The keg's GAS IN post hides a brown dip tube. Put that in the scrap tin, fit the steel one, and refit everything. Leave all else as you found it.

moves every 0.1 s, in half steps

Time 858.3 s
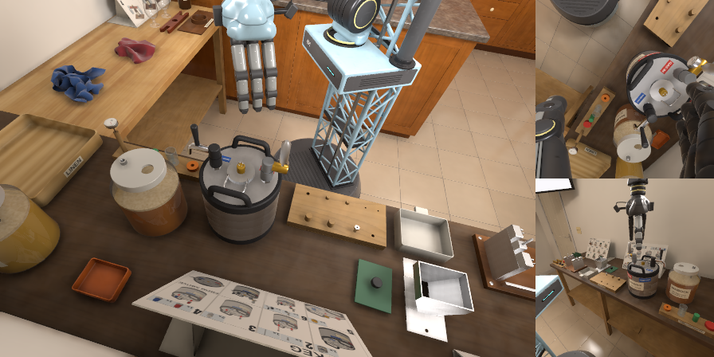C552 R494589389500600500528501404153t500408676i530590678m500590678r470590678e543474482

hold
B504500503
B516500510
B531501520
B546501529
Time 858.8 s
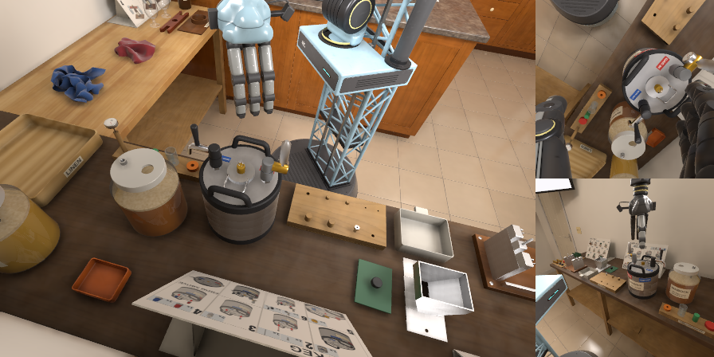C552 R491589382500600500532500405153t500408676i530590678m500590678r470590678e539474479

R499502498 B556502535
R502500499 B562502539
B563502540
B558502537
B549502532
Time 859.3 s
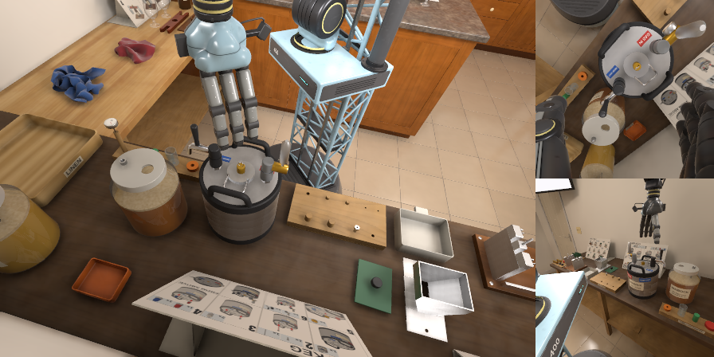C552 R482589359500600501544501410153t500408676i530590678m500590678r470590678e516474462

B536501523
B521500511
R497498503
hold
hold
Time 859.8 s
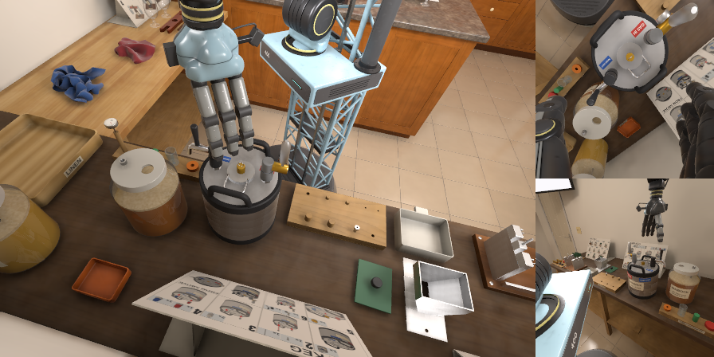C552 R479589354500600500547501412153t500408676i530590678m500590678r470590678e509474455

hold
hold
hold
Rr500501500
Ri500507497r500507497
Ri500517491r500517491
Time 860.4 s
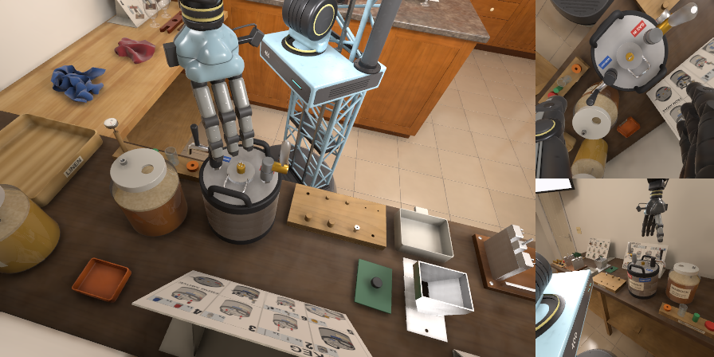C552 R479589354500600500547501412153t500408676i530591678m500590678r470592678e509474455

Ri500523487r500524487
Ri500522486r500522487
Ri500516489r500517488
Ri500511492r500508493
Ri500507495r500506495
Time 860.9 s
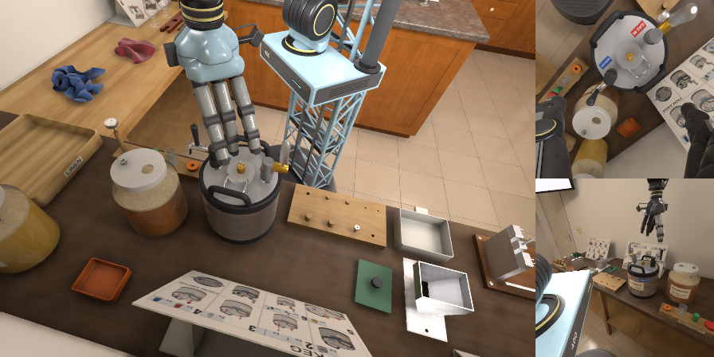C552 R479589354500600500547500412153t500407676i530618662m500590678r470620662e509474455

Ri500505496r500504496
R500496500t500502500m500498500
R504484500500498500500t500506500m500495500
R513474501500494500500t500509500m500492500
R534476498500484500500t500510500m500490500
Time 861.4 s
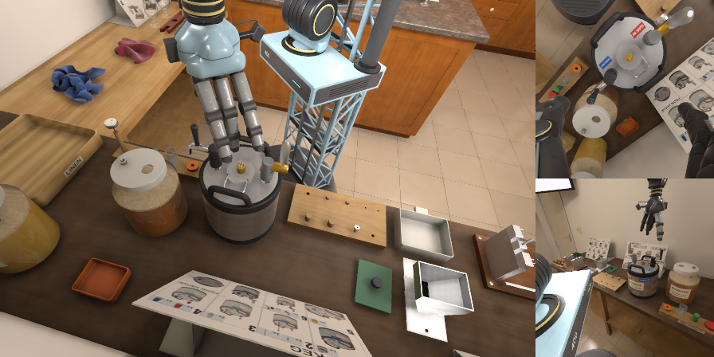C552 R480587354500600500548500412152t500411676i530624657m500586679r470624657e510473456

R551486497500474500500t500510499m500490499
R557494496500468500500t500509499m500490499
R555498495500464500500t500507500m500490500
R551500497500464500500t500506500m500495500
R549502496500464500500t500506500m500494500
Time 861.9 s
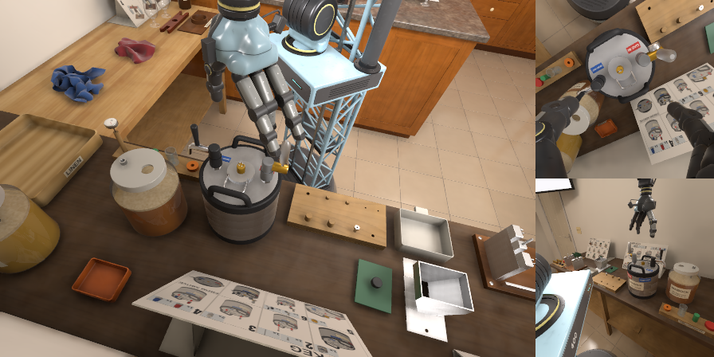C552 R493585353499600500570501429121t500425676i530625657m500570678r470624657e514472458

R549502498499464498500t500505500m500499500
R549504498499464498500t500507502i500497503m500481501r500497503
R549506498499464498500t500497500i500501500m500498500r500501500
R550510495500466500500t500500499
R555516495500466500500t500500499i500501499m500502500r500501499
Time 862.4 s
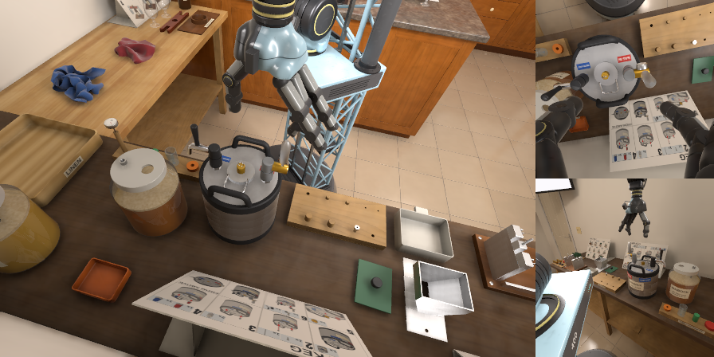C552 R506586352500600500589500454110t500429677i530624657m500562678r470625657e516471458

R553526496500466500500t500503499m500503500
R539546498500474500500m500502500
R520560500500484500500r500502498
R506562499r500503497
R503554501499498498500i500502498
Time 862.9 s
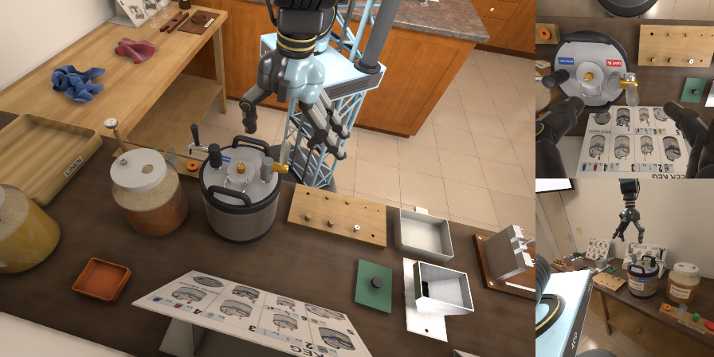C552 R514597351499600500596501472110t500432676i530623658m500565678r470622659e513473453

R501542502
R498532501
hold
R500506500
R501498502
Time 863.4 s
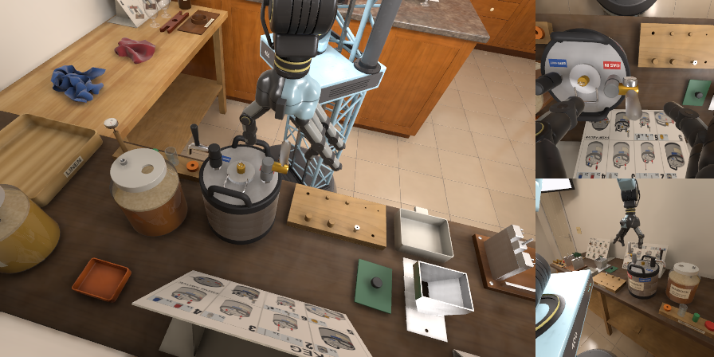C552 R514604351500600500596500472110t500432676i530623659m500565678r470622659e511475450

hold
hold
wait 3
R498500501
hold
hold
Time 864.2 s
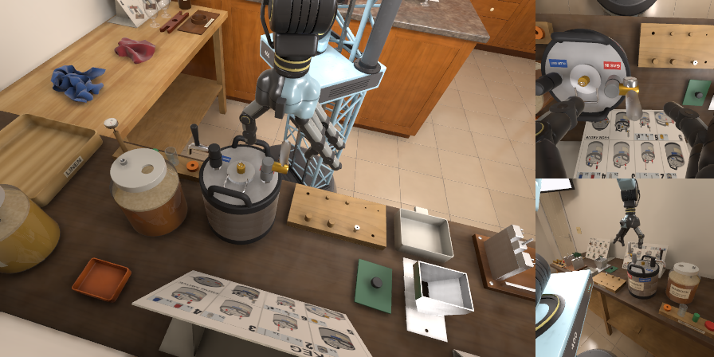C552 R514604351500600500596500472110t500432676i530623659m500565678r470622659e511475450

hold
R498514501t500502500i500502498m500499500r500502498
R495530502t500506500m500495500
R493546503t500509500m500492500
R495550504500498500500t500511500m500489500r500503497
R499550503t500509500m500495500
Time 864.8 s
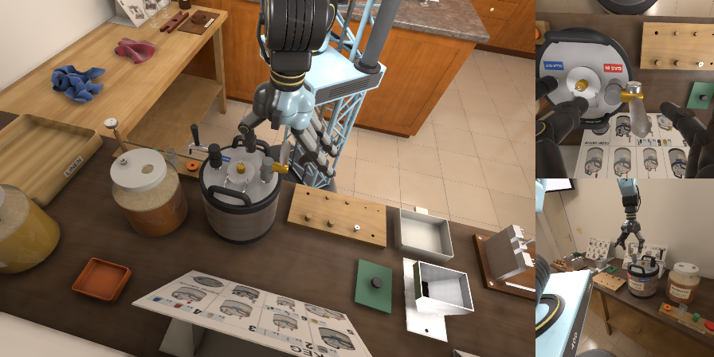C552 R513611352500600500596500472099t500438676i530622659m500560678r470621660e508477447

R500544500m500495500
R500536500t500498501i500502498m500493500r500503497
R499528503t500511500i500499500m500473497r500501499
R501516502t500498500i500503497m500499500r500504496
Rt500501499m500506500
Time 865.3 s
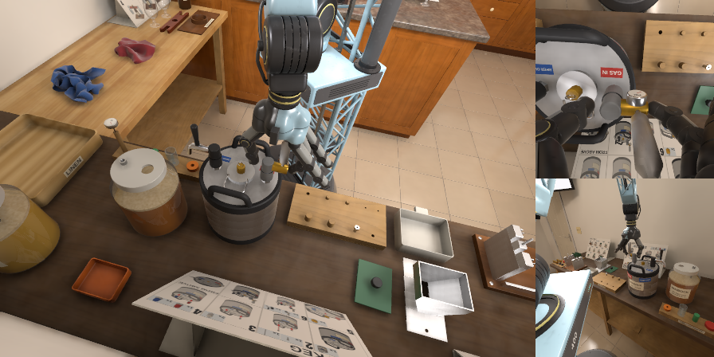C552 R513620352500600500596500473070t500447676i530619662m500540677r470620661e505480442

Rt500503500i500503497m500508501r500505496
Rt500502500i500505495m500496500
Rt500505500m500495500r500504496
Rt500505500m500495500
Ri500506495m500495500
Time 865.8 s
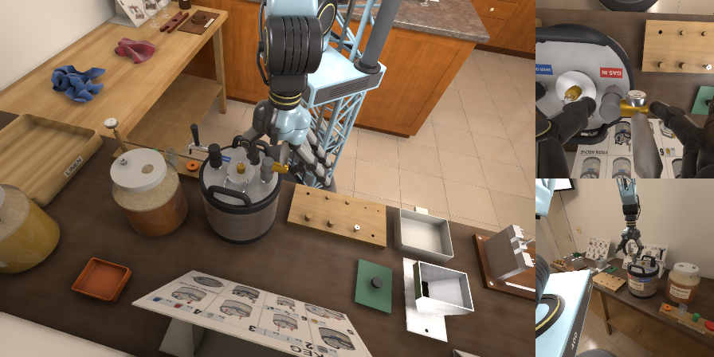C552 R513621352500600500596500473074t500448676i530619662m500545678r470624658e506480442

Rt500505500m500495500
Rt500505500m500495500
Rt500505500m500495500
Rt500505500m500495500
Rt500505500m500500499
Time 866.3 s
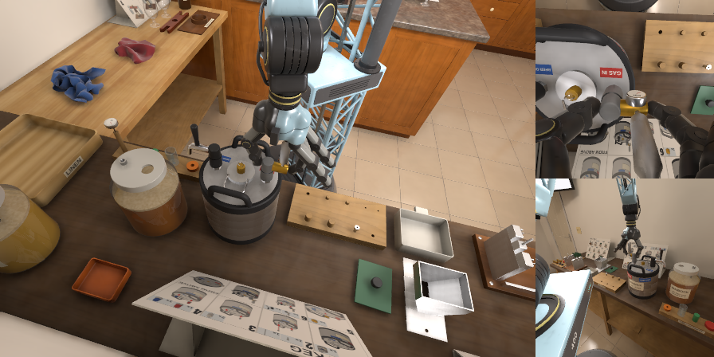C552 R513621352500600500596500473061t500456676i530624657m500540678r470624657e506479442

Rt500514497i500498501m500478494r500497503
Rt500529492i500495504m500456484r500494505
Rt500540485i500492506m500441471r500493506
Ri500492506m500443472r500492506
Rt500541485i500492506m500442471r500492506
Ri500492505r500492506
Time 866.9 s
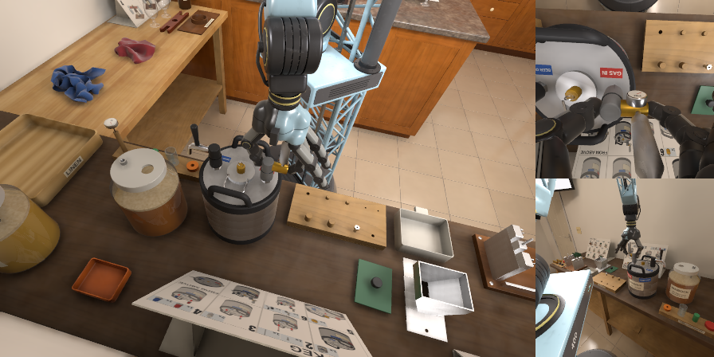C552 R513621352500600500596500473057t500458675i530616664m500538677r470616664e505480442

Rt500540486i500492505m500441471r500492505
Ri500492505r500492505
Ri500492505r500492505
Ri500492505r500492505
Ri500492504r500492504
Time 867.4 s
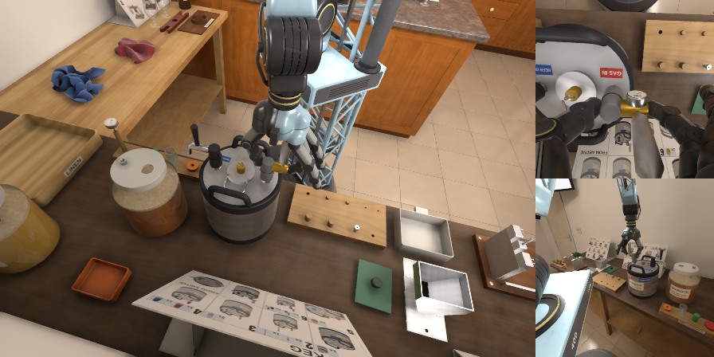C552 R513621352500600500596500473057t500458675i530603672m500538677r470603672e505480442

R500496500i500492504r500494503
hold
Rr500496502
hold
hold
R500480500
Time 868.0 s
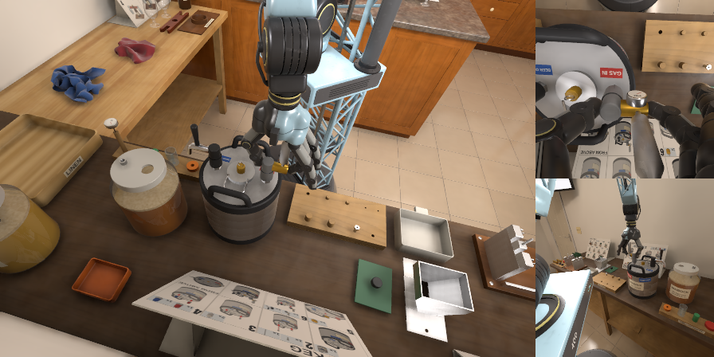C552 R513621352500600500596500473057t500458675i530595676m500538677r470595676e505480442

R500460500
R502438499
R509428500
R537444499
R570472495
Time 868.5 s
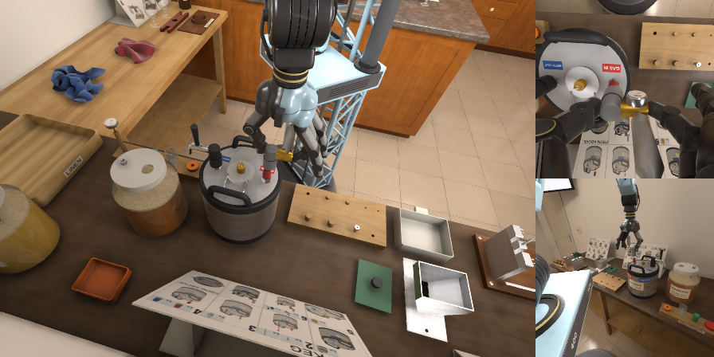C552 R514610352500600499596500473057t500458675i530595676m500538677r470595676e510476448

R598498494
R604520493
R597544492
R584568493500498500500
R566590497
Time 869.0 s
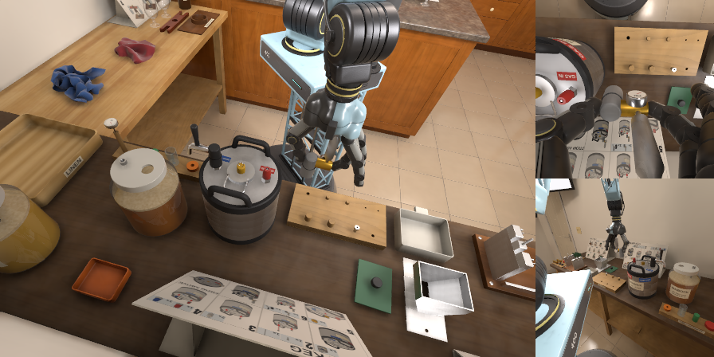C552 R539616349499600500596501473057t500458675i530595676m500538677r470595676e515478439

R549602498
R530606500
R522602499
R512594501
R507584501
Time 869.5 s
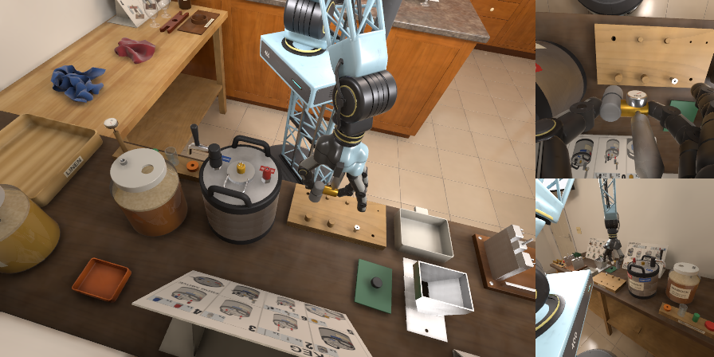C552 R547639349500600500596501473057t500458675i530595676m500538677r470595676e515488421

R503570501
R501558502
R499546503
R499534503
R498518501
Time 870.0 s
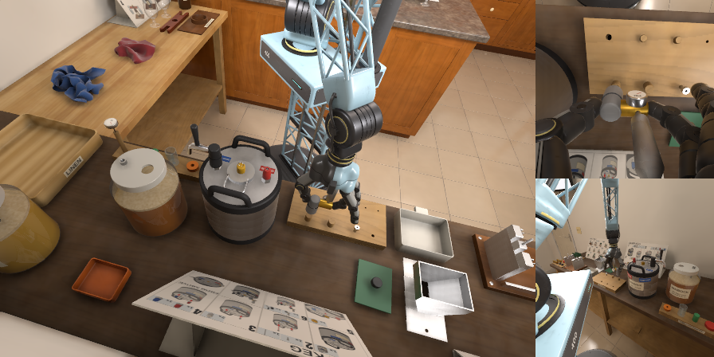C552 R548656349500600500596500473057t500458675i530595676m500538677r470595676e515495412

hold
hold
hold
hold
hold
R500512500
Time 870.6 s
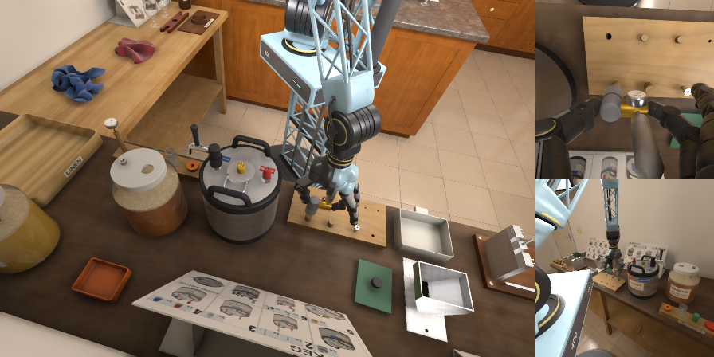C552 R548656349500600500596500474057t500458675i530595676m500538677r470595676e516495411

R500526500502498499500
R501532502
R498526501
R501522502
R501526502
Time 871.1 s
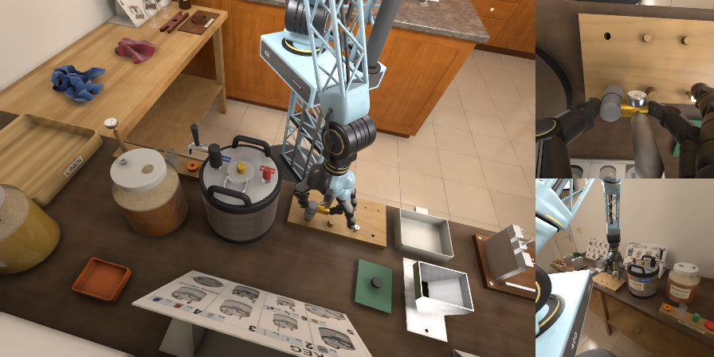C552 R548663349500600501597500474057t500458675i530595676m500538677r470595676e516499407

R500528500
R498526501
R500516500
hold
hold
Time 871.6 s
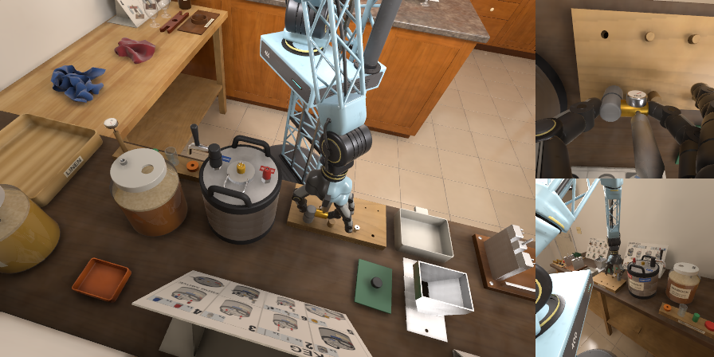C552 R548668349500600501597500474057t500458675i530595676m500538677r470595676e516502403

hold
Rt500521495m500467490
Rt500499500m500499500
Rm500500501
hold
Rt500499500m500499500
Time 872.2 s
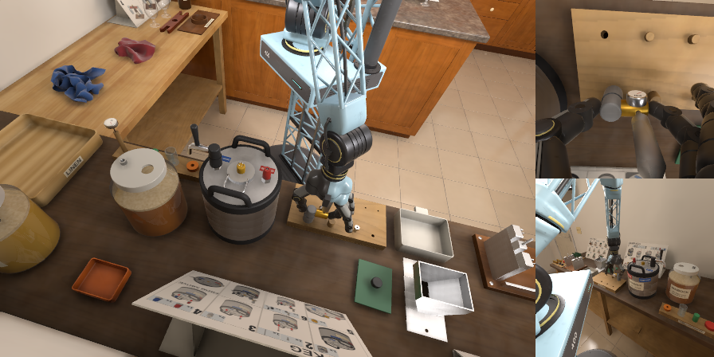C552 R548668349500600501597500474061t500456676i530595676m500541678r470595676e517502403

Rm500499499
Rt500495500i500502499m500504499r500502499
R498498501t500491500i500515492m500509499r500515492
R500484500t500488500i500520489m500514500r500522487
R501464502i500520488m500511500r500522485
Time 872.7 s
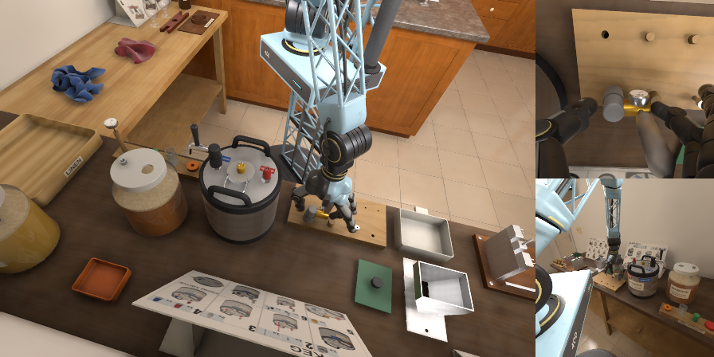C552 R548667349500600501597500474077t500449676i530607670m500548678r470607670e516501404

R501446502t500495500i500515489m500506500r500515489
R498434501i500509492m500501500r500510492
R500422500
R500410500500502500500t500502500i500505495m500498500r500503497
R500400500500508500500t500506500m500494500
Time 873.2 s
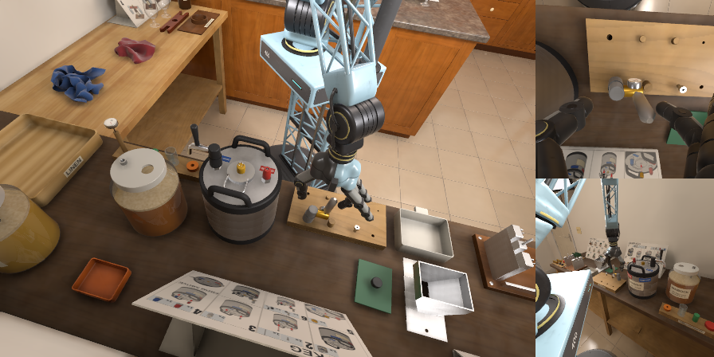C552 R548650349500600500597500474086t500444676i530618663m500554678r470624658e515492416

R496396502502518499500t500509500m500491500r500501499
R492404501502528499500t500511500m500489500
R487416501502534499500t500512500m500489500
R482428499502538499500t500512500m500488500
R476436500502538499500t500512500m500488500
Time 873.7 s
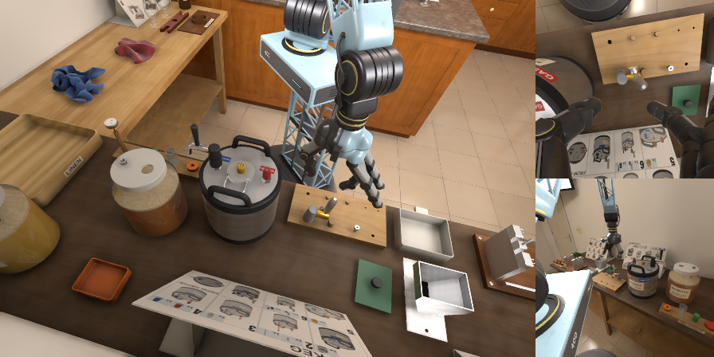C552 R545627349500600500588500452058t500458676i530619662m500539678r470625657e518481431

R469444503502538499500t500512500m500488500
R463450506500538500500t500504499m500494499r500499501
R454460505500538500500t500516496i500503497m500477493r500495505
R450470505501538502500t500501500i500506495m500499500r500501500
R443480504502538499500t500501501m500500501r500501499
